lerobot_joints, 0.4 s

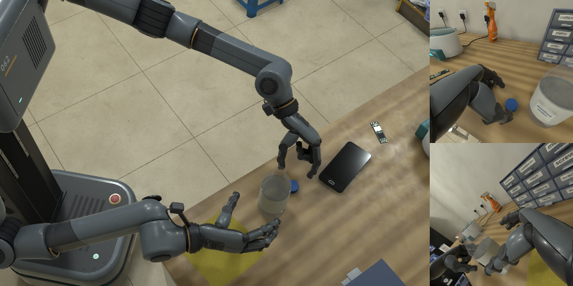R joints 10 30 -13 102 39 -23 77, 682 -189 106, 47 86 -20, 88 -48 0, 92, tips 17 -8 123, 29 101 125, 6 101 125, -17 101 121. L joints 63 16 -33 31 -108 43 -167, 766 -28 55, -6 -58 -81, -100 5 4, 34, tips 17 -11 123, 27 -81 125, 6 -43 74, -13 -40 67. Torso joints 686. Camera 680 -672 1121, -10 53 -84, 98 19 1
{"right_j1.pos": 10.3, "right_j2.pos": 29.6, "right_j3.pos": -13.5, "right_j4.pos": 101.8, "right_j5.pos": 38.6, "right_j6.pos": -22.5, "right_j7.pos": 76.6, "right_grip.pos": 96, "right_thumb_x.pos": 17.1, "right_thumb_y.pos": -7.7, "right_thumb_z.pos": 123.5, "right_index_x.pos": 28.5, "right_index_y.pos": 100.8, "right_index_z.pos": 124.6, "right_middle_x.pos": 5.6, "right_middle_y.pos": 101.3, "right_middle_z.pos": 124.6, "right_ring_x.pos": -17.4, "right_ring_y.pos": 101.0, "right_ring_z.pos": 121.1, "left_j1.pos": 63.1, "left_j2.pos": 16.1, "left_j3.pos": -32.8, "left_j4.pos": 30.8, "left_j5.pos": -107.7, "left_j6.pos": 43.4, "left_j7.pos": -166.6, "left_grip.pos": 36, "left_thumb_x.pos": 16.6, "left_thumb_y.pos": -11.3, "left_thumb_z.pos": 123.5, "left_index_x.pos": 26.7, "left_index_y.pos": -81.1, "left_index_z.pos": 125.2, "left_middle_x.pos": 5.6, "left_middle_y.pos": -43.5, "left_middle_z.pos": 74.4, "left_ring_x.pos": -13.1, "left_ring_y.pos": -40.0, "left_ring_z.pos": 66.8, "t1.pos": 686.3}

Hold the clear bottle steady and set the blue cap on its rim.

{"right_j1.pos": 15.4, "right_j2.pos": 20.2, "right_j3.pos": -15.1, "right_j4.pos": 94.5, "right_j5.pos": 31.0, "right_j6.pos": -22.6, "right_j7.pos": 76.2, "right_grip.pos": 96, "right_thumb_x.pos": 17.0, "right_thumb_y.pos": -7.7, "right_thumb_z.pos": 123.8, "right_index_x.pos": 28.6, "right_index_y.pos": 100.8, "right_index_z.pos": 124.6, "right_middle_x.pos": 5.6, "right_middle_y.pos": 102.0, "right_middle_z.pos": 124.6, "right_ring_x.pos": -17.9, "right_ring_y.pos": 100.8, "right_ring_z.pos": 121.2, "left_j1.pos": 62.4, "left_j2.pos": 12.5, "left_j3.pos": -33.0, "left_j4.pos": 26.6, "left_j5.pos": -107.0, "left_j6.pos": 39.6, "left_j7.pos": -169.5, "left_grip.pos": 36, "left_thumb_x.pos": 16.5, "left_thumb_y.pos": -11.1, "left_thumb_z.pos": 123.5, "left_index_x.pos": 26.9, "left_index_y.pos": -81.5, "left_index_z.pos": 125.3, "left_middle_x.pos": 5.6, "left_middle_y.pos": -43.5, "left_middle_z.pos": 74.3, "left_ring_x.pos": -13.1, "left_ring_y.pos": -40.0, "left_ring_z.pos": 66.9, "t1.pos": 686.4}
